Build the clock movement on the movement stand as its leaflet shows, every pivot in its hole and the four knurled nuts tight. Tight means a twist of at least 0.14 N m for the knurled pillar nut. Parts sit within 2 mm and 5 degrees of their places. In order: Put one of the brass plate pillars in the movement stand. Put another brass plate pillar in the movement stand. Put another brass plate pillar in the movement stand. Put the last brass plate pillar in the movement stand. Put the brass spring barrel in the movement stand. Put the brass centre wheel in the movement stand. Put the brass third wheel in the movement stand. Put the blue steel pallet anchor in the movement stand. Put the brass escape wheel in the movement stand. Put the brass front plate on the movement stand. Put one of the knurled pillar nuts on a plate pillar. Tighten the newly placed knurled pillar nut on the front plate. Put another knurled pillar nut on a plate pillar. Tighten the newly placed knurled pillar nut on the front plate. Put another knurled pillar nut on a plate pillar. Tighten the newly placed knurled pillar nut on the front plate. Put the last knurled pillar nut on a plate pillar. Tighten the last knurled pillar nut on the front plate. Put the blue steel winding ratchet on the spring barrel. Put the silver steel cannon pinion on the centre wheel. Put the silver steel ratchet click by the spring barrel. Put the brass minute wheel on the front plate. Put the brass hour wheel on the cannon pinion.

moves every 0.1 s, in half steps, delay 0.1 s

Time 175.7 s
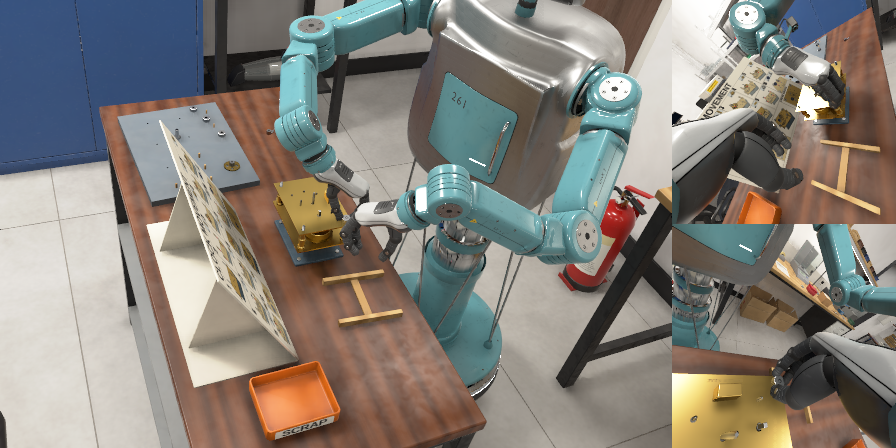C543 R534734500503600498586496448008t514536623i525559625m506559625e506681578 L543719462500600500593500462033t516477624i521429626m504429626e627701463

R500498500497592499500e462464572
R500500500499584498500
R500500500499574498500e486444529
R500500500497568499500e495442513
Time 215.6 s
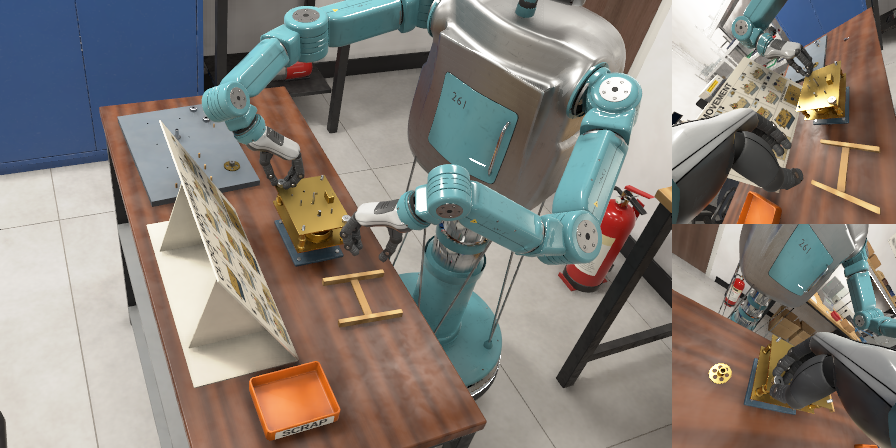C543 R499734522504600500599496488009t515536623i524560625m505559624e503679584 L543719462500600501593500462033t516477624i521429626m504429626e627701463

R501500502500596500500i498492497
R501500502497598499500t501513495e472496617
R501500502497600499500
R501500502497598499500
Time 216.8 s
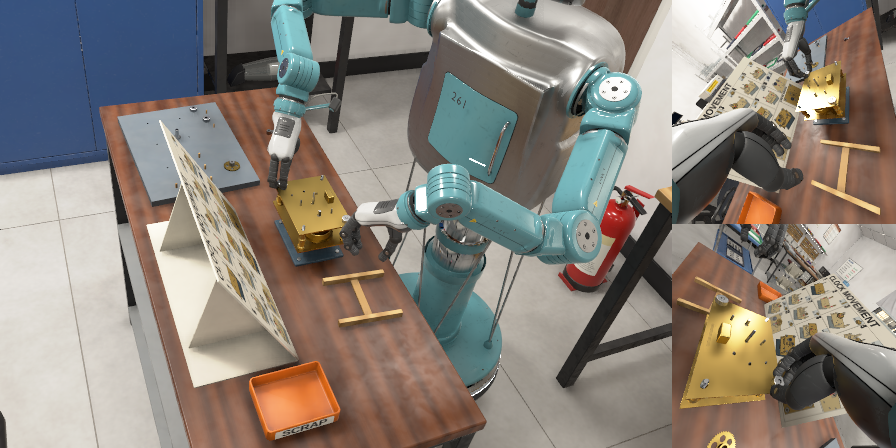C543 R500734523498600496460496409009t515536623i524560625m505559624e496679619 L543719462500600500593500462033t516477624i521429626m504429626e627701463

R501500497498600501500
R499500498501588502500
R499500498501568502500
R499500498501544502500t501507498i499496499m500497499
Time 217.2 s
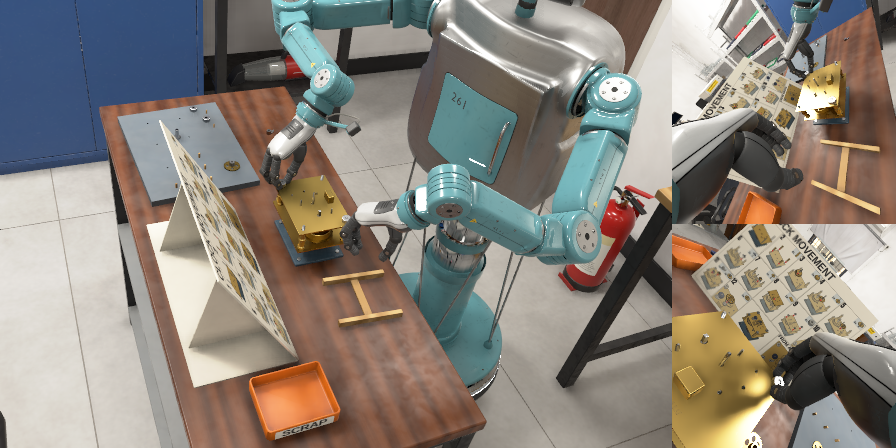C543 R500734523495600497412494452009t514535623i524559624m505558624e497684606 L543719462500600500593500463033t516477624i521429626m504429626e627701463

R499500498500522500500t500501500i500501500m500501500
R498500501502506499500t500499500
Rt500499500i500502500m500502500
Rt500499500i500502500m500502500
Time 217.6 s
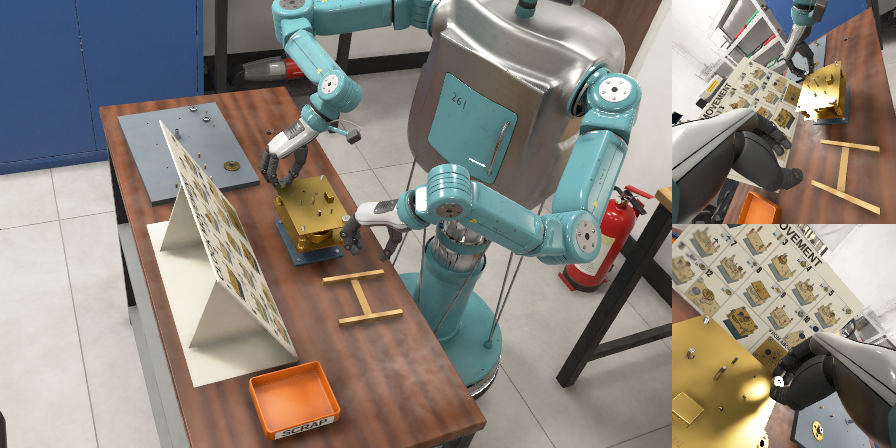C543 R500734522495600498410495457013t514532624i524561625m505560624e498685603 L543719462500600500593500462033t516477624i521429626m504429626e627701463

R500500500i500502500
hold
Rt501500499i500499500
R500500500500490500500i500499500
R500500500500470500500
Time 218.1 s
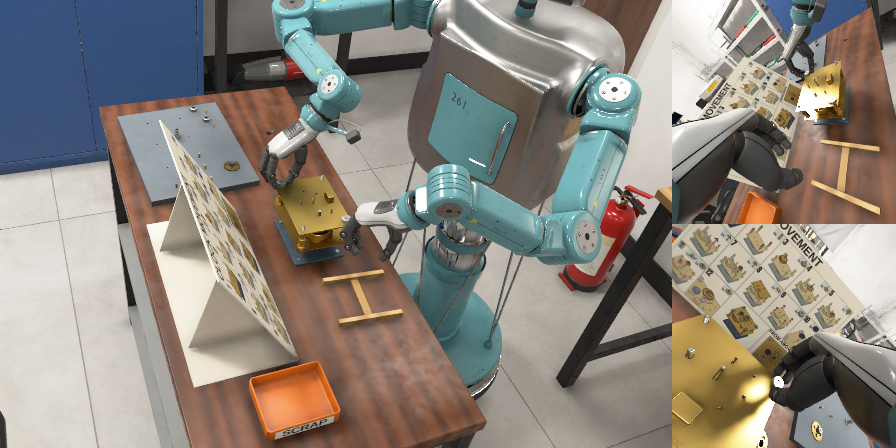C543 R500734522495600498412495452015t515532623i524562625m505561624e498684604 L543719462500600500593500462033t516477624i521429626m504429626e627701463

R498502501500446500500e493484551
R499502503500422500500
R499500503500408500500t499500500
R499500503499406498500
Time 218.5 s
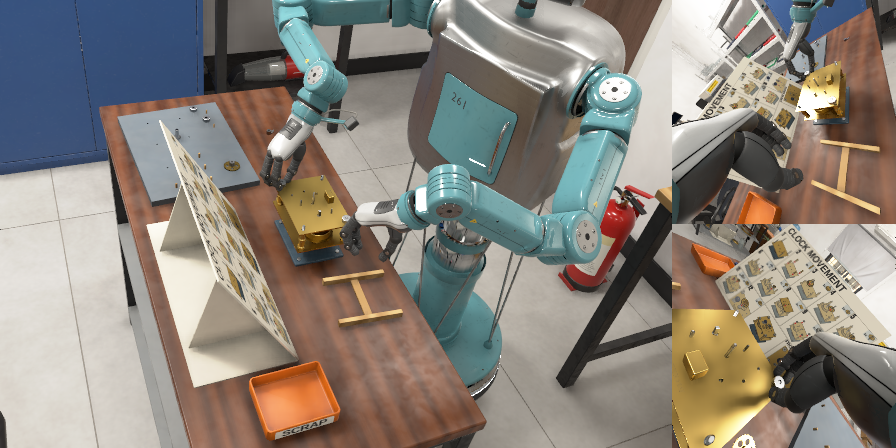C543 R500734523497600497452496412015t515532623i524562625m505561624e496681616 L543719462500600500593500462033t516477624i521429626m504429626e627701463

R498500501499410498500e499472535
R496500502499416498500
R496498500497422499500
R497498499497426499500
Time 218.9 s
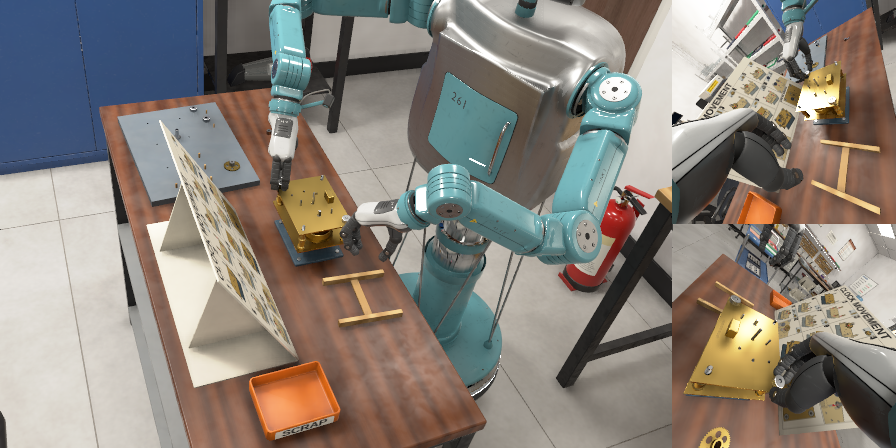C543 R500734523500600496503496400015t514532623i524562625m505561624e496677620 L543719462500600500593500463033t516477624i521429626m504429626e627701463

R497498499500424500500e499506470
R499500498500420500500
R499498498500414500500
R500500500500406500500e506514420
